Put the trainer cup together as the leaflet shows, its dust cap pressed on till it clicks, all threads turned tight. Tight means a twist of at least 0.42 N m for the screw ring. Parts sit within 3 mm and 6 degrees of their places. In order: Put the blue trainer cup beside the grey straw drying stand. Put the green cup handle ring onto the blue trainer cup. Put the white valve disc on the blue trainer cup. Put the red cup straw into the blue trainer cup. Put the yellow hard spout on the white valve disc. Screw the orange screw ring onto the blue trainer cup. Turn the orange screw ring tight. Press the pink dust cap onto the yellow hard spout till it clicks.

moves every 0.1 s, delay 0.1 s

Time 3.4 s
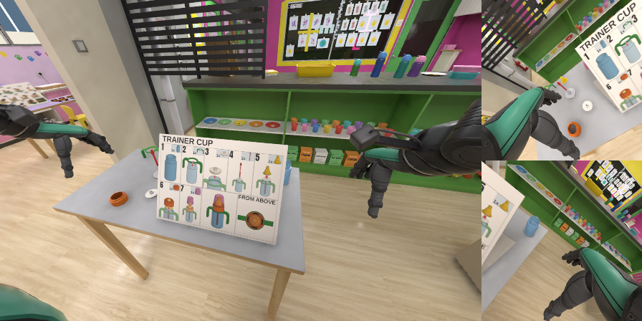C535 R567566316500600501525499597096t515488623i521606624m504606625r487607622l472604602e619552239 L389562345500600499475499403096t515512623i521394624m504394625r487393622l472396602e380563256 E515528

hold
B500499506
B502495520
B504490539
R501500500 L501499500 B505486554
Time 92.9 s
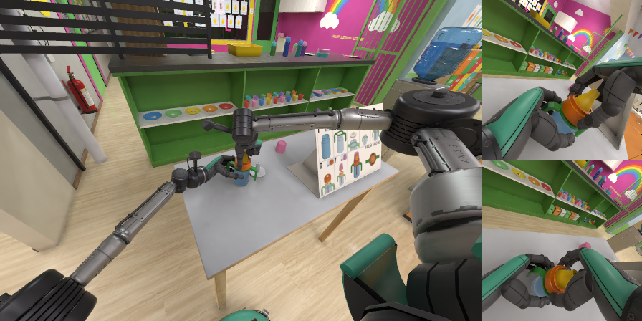C540 R508592362500600500537500593051t515513625i524579625m507579625r490540558l479540553e580526318 L506604362596529501501501400053t515489624i521421626m504421626r488423621l473426609e436579257 E473533

R501500498500524499500r500501499l500501499
R501499499500520499500
R500500499500520500500
R500500499500520500500r500501499l500501499
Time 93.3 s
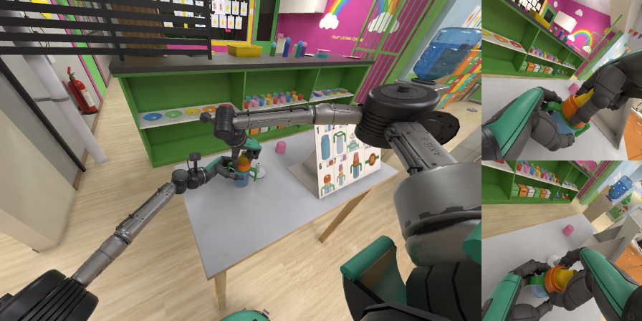C540 R508592362500600500569500572051t516513625i524579625m507579625r490542557l478541552e570526322 L506605362596529501501501400053t515489624i521421626m504421626r488423621l473426609e436579257 E473533

R500500499500520500500
R501500498500520499500e486501503
R500500498500521499500t507531493e483497503
R500500498500521500500e484493502
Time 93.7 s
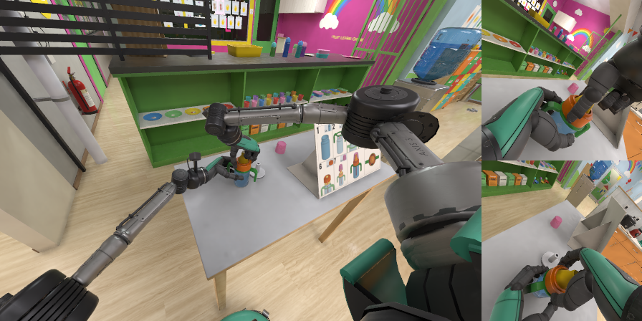C540 R508592362500600501588499548051t512513624i524579625m508580625r490543556l478542551e563527324 L506605362596529501500501400053t514489624i521421626m505421626r488423621l473426609e437579258 E473533

R500500499499517500500t510531493m498482495
R500500499499512500500e490496501 Lt503472495i499515497
R499500499499509500500
R498500498500508501500e495496500 Lt503474496i499514497m499506499r500502500
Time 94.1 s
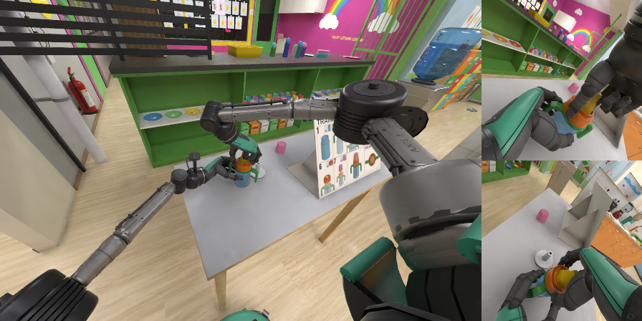C540 R508592362501600500596499530051t514514624i524579625m507581625r490543556l478542551e559525324 L505605362596529501500501400051t514488624i521422626m504422625r488426621l473426609e436579258 E473533

R498500499500507501500
R498500499500507501500t508530493i497484497e494495500 Lt503476497i499512498
R498501499499511501500 Lt503477497m500504499r500502500
R497500499500516501500e488494500 Lt503478497
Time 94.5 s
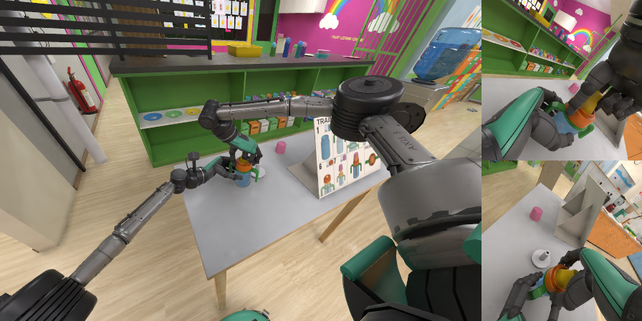C540 R509592362502600501598498521051t515514624i524580625m507581625r490543556l478542551e558524324 L505605362596529501501500400049t514488624i521423625m503424625r488427621l473426609e436579258 E473533

R497501499500514502500 Lt503481497i500510498
Rt504528493i498481497m499480495 Lt502484498i500509499m500501500
R497501499499502502500 Lt503487499i500508499
Lt502489499i500507499m500499500
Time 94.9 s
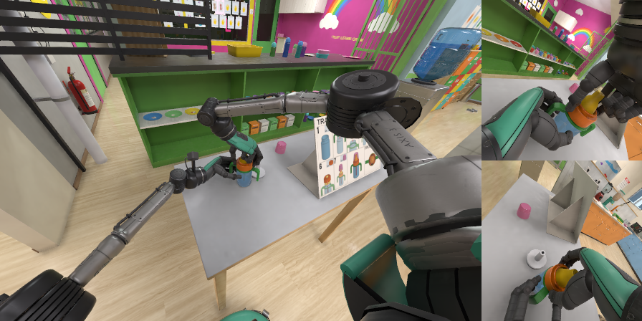C540 R509592362502600501600498506051t518516624i523582625m506582625r490543556l478542551e555523324 L504605362596530501501500400044t514484624i521424625m503426625r488429621l473426609e436579258 E473533

Lt503491500
R500500500500500500500 Li499506499m501501500
hold
Rt502528493 Lt502491499
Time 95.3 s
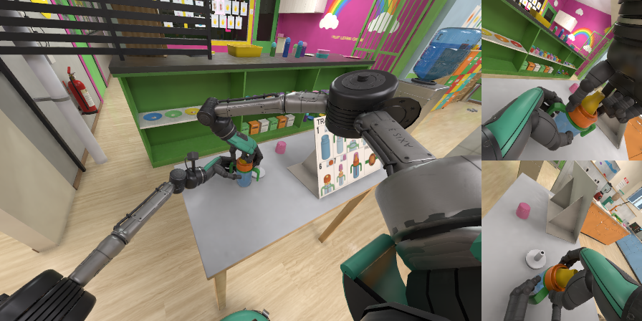C540 R509592362503600500600497505051t519516624i523582625m506581625r490543556l478542551e554523324 L504605362596530501501500400045t514485624i521424625m504425625r488429621l473426609e436579258 E473533

Lt502498500i500502500m500499500
Rt499528493i499481497
R500500500500500500500
hold
hold
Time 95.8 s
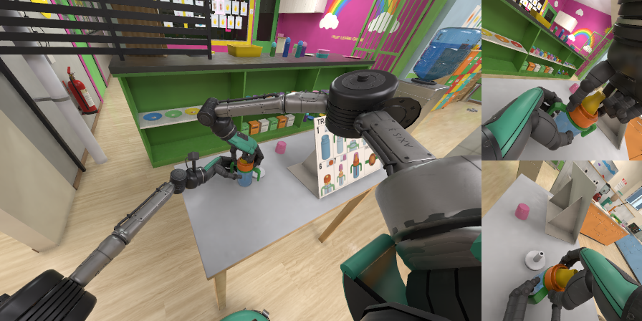C540 R510592362504600500600496505051t519515624i523581625m505581625r490543556l478542551e554523324 L505605362596529501501500400045t515485624i520425625m504425625r488429621l473426609e436579257 E473533

Rt499529493
R500500500500500500500 Lt501496500
hold
Rt498529493 Lt501493499i500505499m500503500l500501500
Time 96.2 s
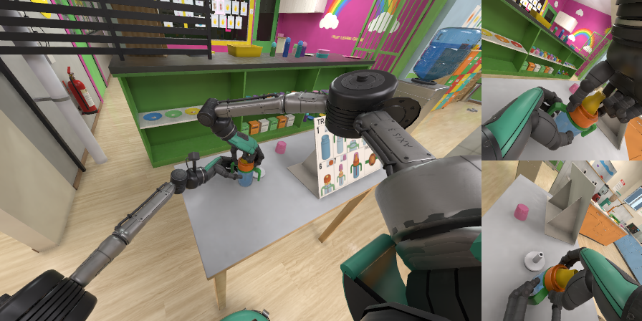C540 R510592362505600500600495504051t518515624i523581625m505580625r490543556l478542551e554523324 L505605362596529502501501400045t515485624i521425625m504425625r488429621l473426609e436579257 E473533

Ll500504500
hold
R497500499500498502500t499516497i500490499m500490498 Lt502493500
R494501499500496504500t500502500i500499500m500499500 Li500504500
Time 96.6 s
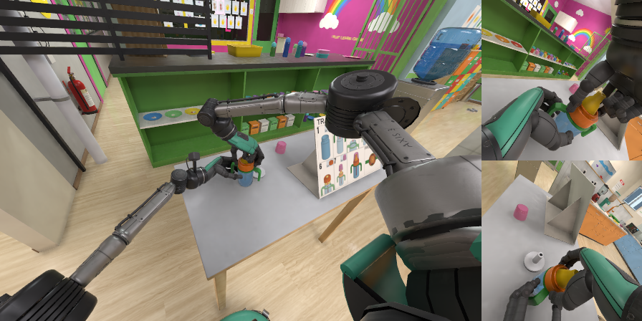C540 R510592362505600500600495504051t517515624i523581625m505581625r490543556l478542551e554523324 L505605362596529502502501400043t515485624i521426625m504427625r488429621l473429609e436579257 E473533

R492501499499490505500t501499500i500501500m500501500
R493501499499481504500t500498500i500501500m500501500
R496502499499471502500t500497500i500499500 Lt501494500r500499501
R498502499500463501500t500496500i500499500m500499500 Lt500496500i500504500
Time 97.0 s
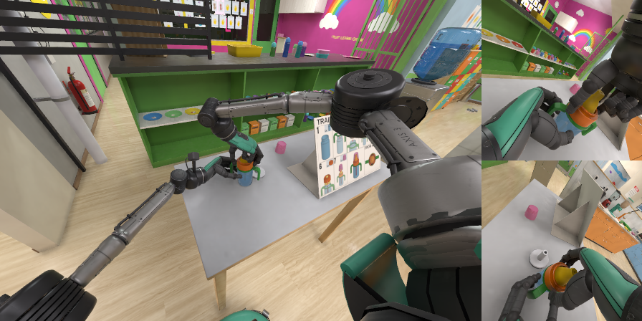C540 R509592362501600500598499521057t518514624i523587625m505585625r490543556l478542551e556522324 L505605363596530502502500400043t516484624i520425625m504427625r488429621l472429609e436579257 E473533

R499502500500461501500t497505500m501500500r500498510l501497509e524492495 Lt499498500i500504500m500501500
R498501500499466502500t497505500i501498501 Lt498499500i501504500
R498500500499475501500 Lt499500500i501504500r500501500
R498500500500487501500t499503500m501500500
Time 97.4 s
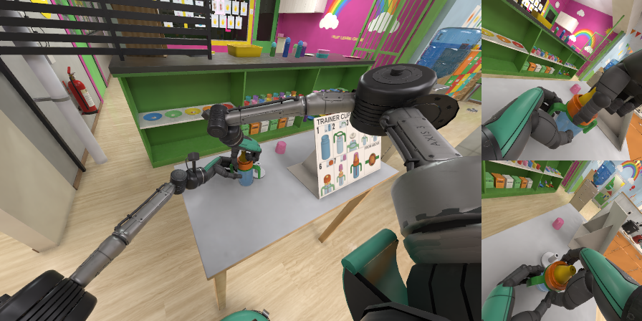C540 R509592361501600500578499562057t515516624i523590625m505588625r490540564l479539558e565520322 L505605363596529502502500400043t515484625i521424626m504427625r488428622l472430609e436579257 E473533

R498500500t500503500i500499500m501500500 Lt501500500i500502500m500499500
Rt500499500
Rt500505499i500496500m501495499l500500499
Rt501515497i499490500m501489499r500500497l500500497
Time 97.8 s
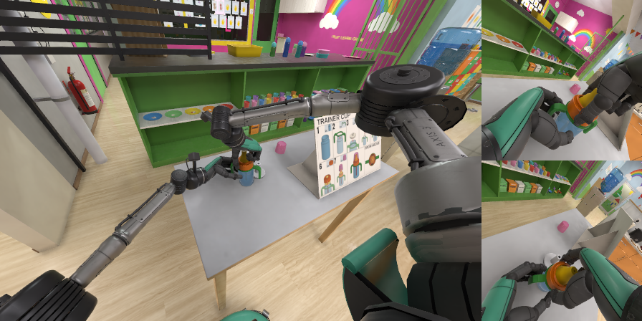C540 R508592361501600500574499567056t515518624i524590625m505589625r490541566l479539560e567520322 L505605363596529502502500400044t515485625i521425626m504427625r488429622l472430609e436579257 E473533

R499500500500505500500t502526493i499485500m501484498l501500497
R498500500500513500500t502527493i499485500m501484498
R498500500500518500500t502527492i499484499m501482497r500500497l501501498
R498500500500520501500l501500498e485501503
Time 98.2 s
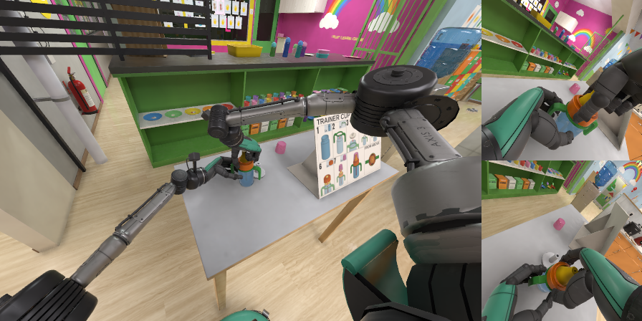C540 R508592361501600500581499558051t514521624i525587626m506588625r490540563l479539557e565520322 L505605362596529502502500400045t514486625i521425626m504426625r488429622l472429609e436579257 E473533

R499500500500520501500t505527493r500500497l500500498 Ll502500500
R499500500500520500500r500500497l500500498 Lt501497500r500501500
R499500500500520500500 Lm500501500
R498500500500520500500t508527492i497485499m499482497r500501497l500501498 Ll501501500
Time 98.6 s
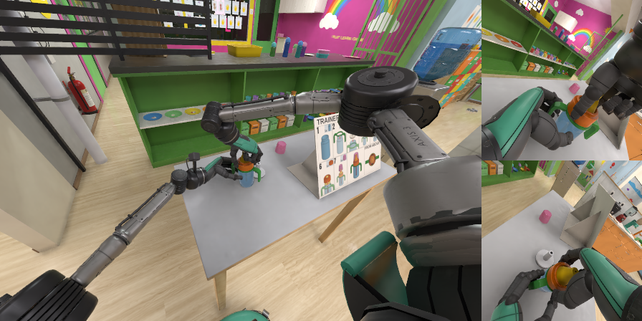C540 R508592362501600500594499534051t512521624i525586626m506588625r490540559l479540554e560521323 L505605362596529501501500400045t513486624i521426626m504426625r488429622l472429609e436579257 E473533

R498500500500520501500
R498500499500519501500e488500501 Lt502498500
R499500499500513501500t507527492r499501499l500501499
R498500500500506500500 Lt502495500i500498500m500497500r499495499l501494500
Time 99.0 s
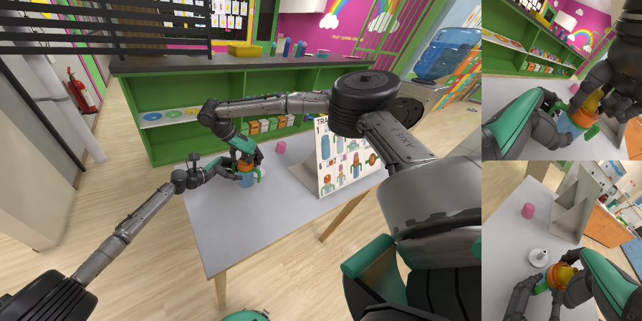C540 R508592362501600501600499507051t514521624i525587625m506588625r490541557l479541552e555522324 L505605362596529501501501400045t512487624i521426626m504427625r488428622l472429609e436579257 E473533

Lt503493500l501493500
Rr500501499l500501499 Lt504492500m500498500r499495499l501492500
Lt505492500l502494500
Lt505492500
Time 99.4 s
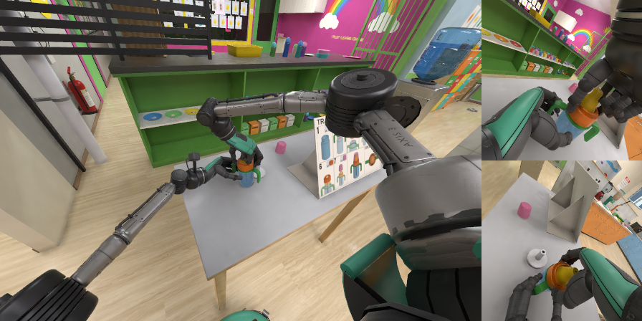C540 R508592362502600500600498506051t515521624i525587625m506588625r490542556l478542551e554522324 L505605362596529501501501400046t512485624i521424626m504425625r487422622l472421609e436579257 E473533

R500500500500500500500 L500500500500500500500t506492500i500501499r500501500l500501500
Lt506491500r501502500
Lt506491500i500502500r501503500l499503500
Li500502500
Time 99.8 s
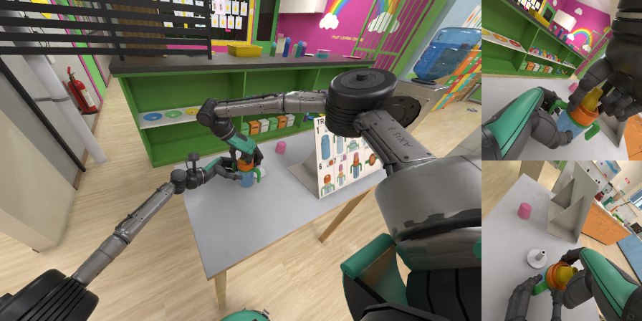C540 R508592362502600501600498506051t516521624i525587625m506588625r490543556l478542551e554522324 L505605362596530500500501400044t514484625i521424625m504425625r488421622l472421609e437579258 E473533

L501498500t506491499r500504499l500501500
Lt506495499i500498500m500496500r500500499l500496500
L501498500500498500500t506502500i500491500m500490500r500494499l501492500
Lt506509500i500483500m500485500r500490500l500486499
R500500499500499501500 Lt506517500i500480499m500483500r500484500l500485497e496498501
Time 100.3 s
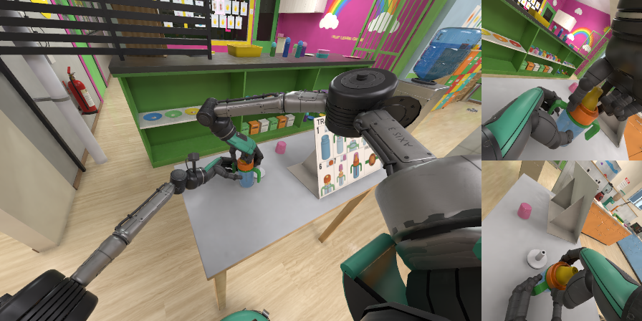C540 R509592362502600501600498506051t516521624i525587625m506588625r490543556l478542551e554522324 L505605362595530501500501400048t515484624i521421625m504421625r488420621l472418609e436579257 E473533

R501500499500498502500 L502499500500500500500t503519500i500484500m500486500r500483499l500488496
R503500499500495503500 Lt497514500i500493500r500489500
R504500499500493504500 Lt495506500
R504500499500491504500t500527492i498484499m501484497 L501499500i500502500e499497502
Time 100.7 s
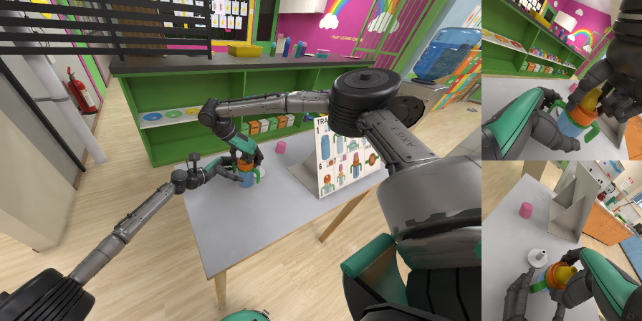C540 R509592362499600501599501511051t519521624i524587625m505586625r490543556l478542551e557522324 L505605362595530501501501400089t519505625i521400625m504402625r488401621l472402606e436579258 E473533

R504500499500491504500 L502499500e498496502
R504500498500490504500 L504500499e498496502
R504500498500491504500 L505501499e499498502
R504500499500491503500t499527492 L506499499e499498502
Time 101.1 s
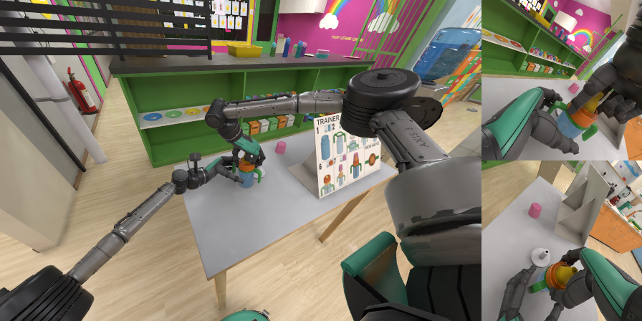C540 R510593361494600500597506522051t519520624i524587625m505586625r490543556l478542551e562521323 L506605362595530501501501400088t516505625i521402625m504402625r488401621l472401605e435578258 E473533

R504500499500490503500 L506499499e499498502
R504500499500490503500 L506499499e499497502
R504500498500491503500 L506499499e500497502
R503500499501494502500 L507499499e500497502
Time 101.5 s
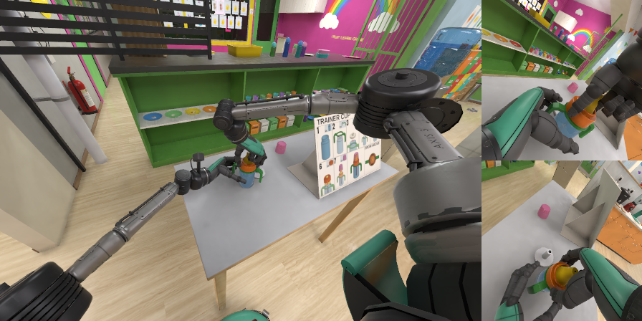C540 R512593361490599499593510535051t517520624i524587625m505586625r490543556l478542551e568521322 L509605362595530501501501400088t516505625i521402625m504402625r488401621l472401605e435577259 E473533

R502500499500496501500 L507499499499500499500e500497502
Rt499527492m502484497 L506499499e500497502
L506499499e500497502
L506499499e500497502
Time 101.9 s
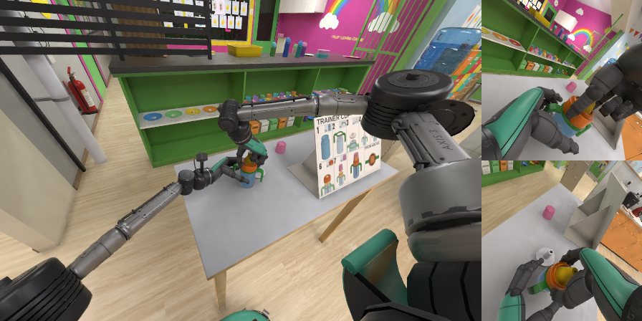C540 R512593360488599499591512541051t517520624i524587625m505587625r490543556l478542551e571521321 L511605361596529501501500400088t516505625i521402625m504402625r488401621l472401605e435575260 E473533

L506500499e500497502
L505499499e500497501
Le500498501
hold
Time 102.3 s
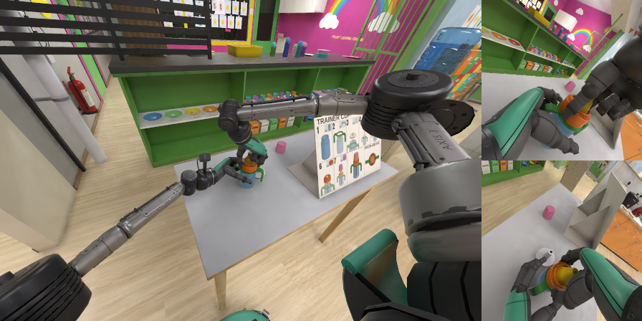C540 R512593360488599499591511541051t515520624i524586625m506587625r490543556l478542551e571521321 L513605361596529501501500400088t516505625i521402625m504402625r488401621l472401605e435574261 E473533

L500500500500499500500
hold
hold
Rt503528492i498486499 Lt499501500i500501500m500501500r500501500
